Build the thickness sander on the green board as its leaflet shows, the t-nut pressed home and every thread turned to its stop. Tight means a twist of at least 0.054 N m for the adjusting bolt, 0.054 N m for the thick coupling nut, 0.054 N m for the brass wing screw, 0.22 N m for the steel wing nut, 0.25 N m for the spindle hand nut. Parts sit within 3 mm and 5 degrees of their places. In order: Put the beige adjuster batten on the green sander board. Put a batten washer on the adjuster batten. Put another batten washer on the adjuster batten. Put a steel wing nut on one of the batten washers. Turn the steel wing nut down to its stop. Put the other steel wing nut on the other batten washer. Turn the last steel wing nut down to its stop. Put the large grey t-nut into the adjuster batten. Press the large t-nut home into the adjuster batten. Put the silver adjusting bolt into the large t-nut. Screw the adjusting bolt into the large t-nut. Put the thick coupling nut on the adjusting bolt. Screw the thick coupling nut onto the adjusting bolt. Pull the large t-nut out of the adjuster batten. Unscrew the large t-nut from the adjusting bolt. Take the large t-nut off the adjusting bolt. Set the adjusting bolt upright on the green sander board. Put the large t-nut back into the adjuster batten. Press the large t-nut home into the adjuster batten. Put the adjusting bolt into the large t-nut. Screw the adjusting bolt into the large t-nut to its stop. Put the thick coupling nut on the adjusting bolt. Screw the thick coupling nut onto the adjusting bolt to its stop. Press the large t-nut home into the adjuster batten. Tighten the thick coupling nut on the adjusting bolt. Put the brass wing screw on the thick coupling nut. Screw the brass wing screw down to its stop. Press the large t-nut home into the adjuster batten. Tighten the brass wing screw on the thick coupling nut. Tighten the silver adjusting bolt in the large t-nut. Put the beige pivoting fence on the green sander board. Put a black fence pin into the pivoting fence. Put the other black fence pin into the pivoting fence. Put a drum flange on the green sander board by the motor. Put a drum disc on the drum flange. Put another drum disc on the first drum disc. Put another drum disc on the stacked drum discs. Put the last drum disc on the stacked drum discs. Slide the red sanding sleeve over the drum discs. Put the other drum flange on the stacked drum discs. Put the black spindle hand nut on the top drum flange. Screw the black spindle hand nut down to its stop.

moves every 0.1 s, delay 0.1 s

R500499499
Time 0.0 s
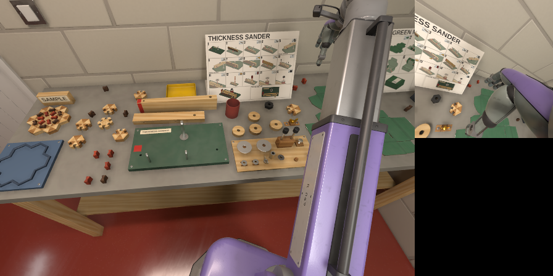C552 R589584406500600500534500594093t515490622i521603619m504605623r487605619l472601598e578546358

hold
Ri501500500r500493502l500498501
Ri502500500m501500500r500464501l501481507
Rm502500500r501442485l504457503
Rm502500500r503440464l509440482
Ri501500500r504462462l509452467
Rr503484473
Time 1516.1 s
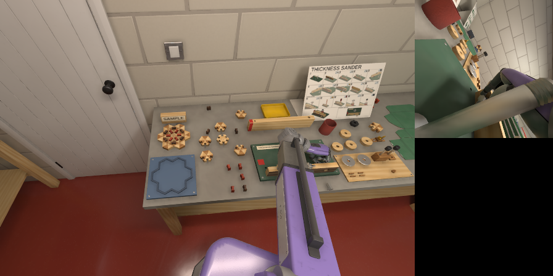C552 R629695363543580457590456508000t514536621i516563622m507532575r492529569l484531559e576658356

Rt501502500i500498500m500500498r500500498l501500500
Rt500501500i500499500m500500501r500500501l500500501
R501499499500500504500t500501500i500499500m500500502r500500502
R504498499497501521500t500500499i501500500m500500502l500500501
R507498499493502539500t500499499
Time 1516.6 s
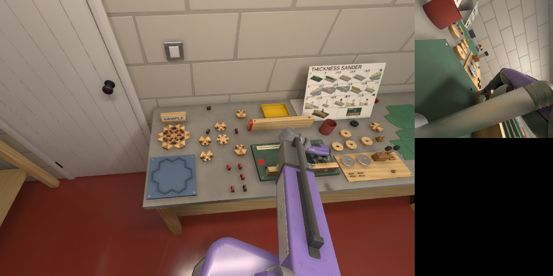C552 R629695363539581457591460508000t514535622i515565623m507532574r492529568l483531558e577657356

R509498501490501550500i500501500
R509499502490500553500t500497500i499503500
R508499501491499553500t500493500i499505500m500501503r500501503l500500503
R508500500493499550500t501492501i500503500m500502507l499500506
R506499500496500534500t501494501i500501500m500502507r500500505l499501506
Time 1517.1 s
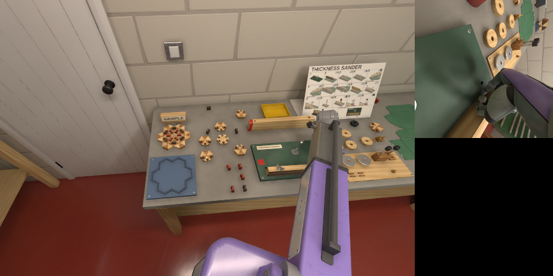C552 R630695363468576444590544507006t514529621i515569623m507533577r492529570l483531560e607640363

R503499500499500515500t501498501m500502507r500500504l499501505
R500499499m500501503r500501503l500501504
Rt500501500m499501503r499502504l500501505
Rm499501502l500500505
R501500499499500504500t500504500i500497500m500501502
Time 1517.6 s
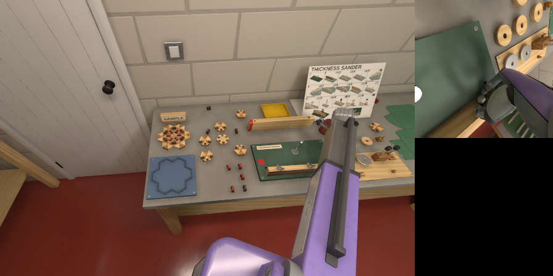C552 R631695363453566442578562507011t515526622i515569623m506535585r491531577l482532568e621639366

R501500499499500511500t500505500i500496500l500500502
R502501499499501513500t500505500i500496500
Rt500505500i500496499
Rt500503499
Rt500506498i501493499m500499498r500499497l501500498
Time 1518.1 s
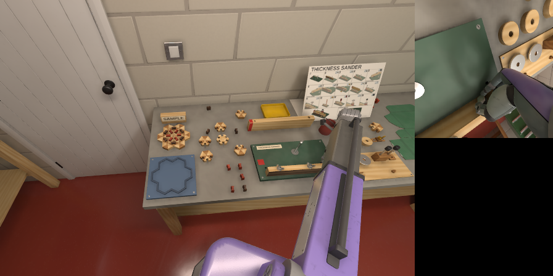C552 R631695363444559442570572505002t515532622i516563622m507536586r491531578l482532570e627640367

R498498499501500488500t501510496i502489498m500498496r500499496l502499496
R495497499503500466500t501511496i502488497m500498496r500499496
R491496498506500448500t501513496i502487497m500498496r500499496l502499496
R490496497510501441500t502514496m500498496r500499496l501499496
R490498497512500439500m500499496r500499496l501499496
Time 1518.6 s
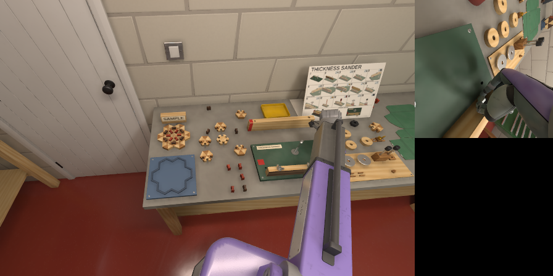C552 R630695363478581445595530507000t515534621i516561622m507534581r491530574l483531565e609639364

R490501497512498439500t502511497i501488497m500499496r500499496l501500496
R491502499509497452500t501508498i501492498m500499496r500499496l501500497
R495502500505498474500t501506499i501494499m500499496r500499496
R498501500t501503499i501495499m500500497r500500496l500501499
R500500499500500498500t501502499i500496499m500501500r500501498l500501502
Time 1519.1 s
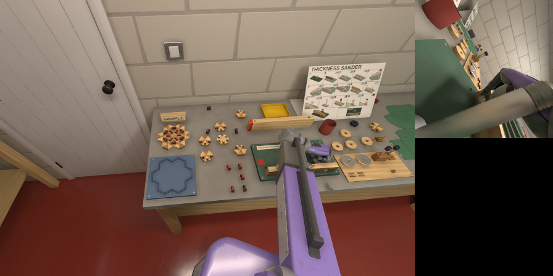C552 R630695363542580458590457508000t515534622i516562622m507532575r492528569l484530560e577657356

Rt501502499i500497499m500501503r500501500l500501504
Ri500495499m500501504r500501502l500501505
Rt501503499i501495499m500501502r500500501l500500502
Rt500501500i500498500m500500499r500500499l500500499
R500500500500500504500t500499500i500499500m500499497l500500498
R503499500497501521500i500501500
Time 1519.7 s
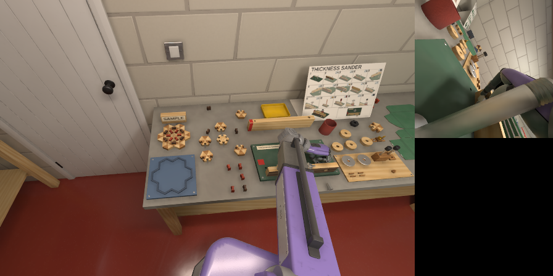C552 R629695363543580458590456508000t515534622i516564622m507533577r492530570l483531561e576658356

R507498500493502539500t500498500
R509497500490501550500t500498500
R509498501490500553500t500496500i499502500
R508500501491499554500t500494500i499505500m500501503r500500502l500500502
R508501501493499550500m500500505r500501503
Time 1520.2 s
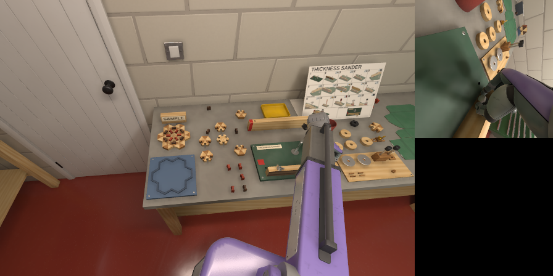C552 R630695363482582446596527508003t515531622i515566623m507532575r492530570l483531561e599641361

R506499500496500534500i500502500m500500506l500500506
Rm500501505r500501506l500501508
Rr500501503l500500505
R499500499500500500500m500501503r499501503l500501504
R500500499m500501503r499500502
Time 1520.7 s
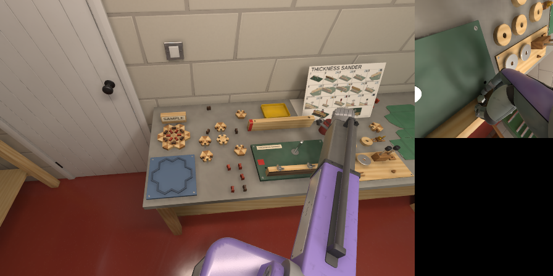C552 R631695363453566442579562506009t515527622i515568623m507534583r492531576l482531568e621639366

Rl500501502
Rm500501502
Rm499502501
hold
Rm500501501
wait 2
R501500499500500508500t500503500i500498500
R502500499500500514500t500504501i500497500
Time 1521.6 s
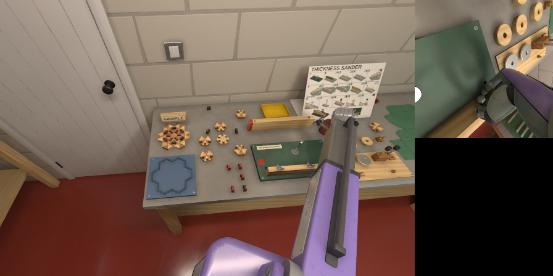C552 R631695363453566442579562506011t515527622i515569623m507536587r491531579l482532570e621639366

R502500500500500512500i500496500
Rt500504500i500496499
R500499499500500500500t500501500i500499500
R499499499500500495500t501505498i501495499m500500499r500500498
R497498499502500477500t501509497i501491499m500498496r501499496l501500497
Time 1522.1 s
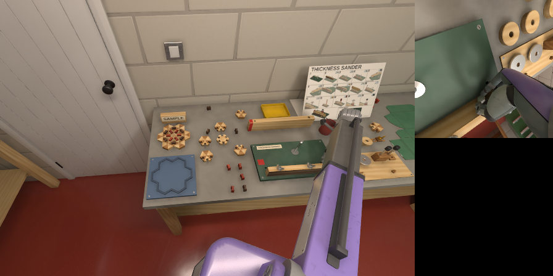C552 R631695363444559442569572506003t515531622i515564622m507536587r491531579l482532570e628640367

R494497498504501456500t501513495i502487497m500498496r501499496l502499496
R490496497508501443500i501490498m500498496r500499496
R490497497511501440500t502514496i502489497m500498496r500499496l502499496
R490500497512499439500i502488497m500498496r500499496l501499496
R491502498511498444500t502512497i502487497m500499496r500499496l501499496
